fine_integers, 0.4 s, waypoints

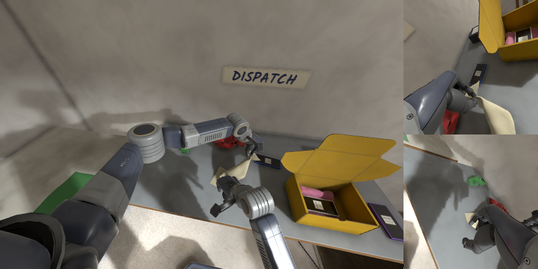R 403 -21 95, 5 2 -100, 86 51 6, 21, tips 15 22 124, 15 72 125, 6 43 74, -10 40 66, -21 39 60. L 594 -133 157, 0 1 -100, -62 79 0, 0, tips 15 -34 124, 19 -48 125, 6 -45 62, -10 -43 56, -22 -42 51. Base. Head 10 42. Camera 116 14 684, 73 13 -67, 17 -98 0
40267,-2125,9498,15381,27015,727,2077,1480,2189,12405,1531,7200,12547,615,4333,7386,-990,4024,6608,-2134,3928,5976,59439,-13333,15693,-10279,29650,75,0,1533,-3429,12442,1932,-4838,12491,645,-4507,6235,-1042,-4270,5586,-2186,-4225,5076,0,0,0,1747,7346

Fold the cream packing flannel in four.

40823,-1195,9228,15371,27035,755,2082,1497,2196,12407,1505,7206,12552,608,4363,7348,-1004,4030,6527,-2074,3942,5915,59628,-13841,15703,-10236,29668,65,0,1644,-4504,12116,1887,-3805,12076,645,-4507,6322,-1064,-4302,5576,-2142,-4222,5064,-13,-30,-1,1753,7346
